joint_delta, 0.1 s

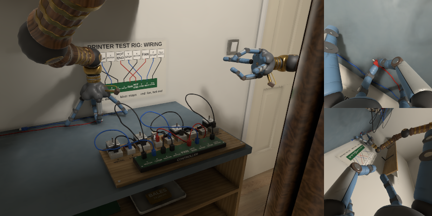R joints 97 49 -93 89 139 -77 -93, 582 -387 253, 33 94 0, 0 0 100, 24, tips 0 -21 179, 146 0 158, 0 22 179, -146 0 157. L joints 25 62 -85 55 64 -78 32, 822 190 5, 0 0 -100, -100 -1 0, 7, tips 0 13 178, 135 0 166, 0 -13 178, -132 0 169. Torso joints 484. Base. Camera -176 386 451, 82 -44 -37, -47 -88 1

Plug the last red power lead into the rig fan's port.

R500500500500500500500499t500500500i500500500m500500499r499500499 L499500500498500501499493t500491495i492500505m500513493r503500502 B500500500
